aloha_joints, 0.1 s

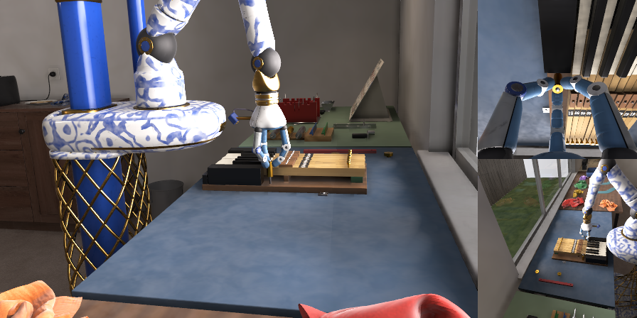R joints 12 36 -4 131 9 13 -83, 383 -94 839, 0 -2 -100, 50 86 -1, 11, tips 0 -13 145, 12 7 145, -11 6 145. Torso joints 585. Base. Camera 603 -1296 1137, -24 94 -23, 97 23 -5
[0.204, 0.625, -0.078, 2.293, 0.149, 0.219, -1.456, 0.08, 0.000, -0.013, 0.145, 0.012, 0.007, 0.145, -0.011, 0.006, 0.145, 0.585, 0.000, 0.000, 0.000]

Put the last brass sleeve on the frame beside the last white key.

[0.214, 0.660, -0.067, 2.288, 0.150, 0.187, -1.457, 0.00, 0.000, -0.007, 0.143, 0.003, 0.003, 0.140, -0.003, 0.002, 0.140, 0.585, 0.000, 0.000, 0.000]
